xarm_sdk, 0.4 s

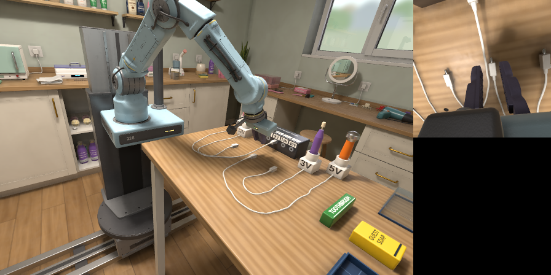R 560 299 76, 1 41 -91, 100 -3 -1, 22. Base. Camera 969 -250 366, -72 55 -42, 58 81 8
arm.set_servo_cartesian([559.6, 298.7, 76.1, -179.6, -24.0, 88.3])
arm.set_gripper_position(256)
base.move(0.0, 0.0, 0.0)

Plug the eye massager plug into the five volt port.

arm.set_servo_cartesian([561.3, 263.7, 52.5, -179.3, -24.8, 86.9])
base.move(0.0, 0.1, 0.0)
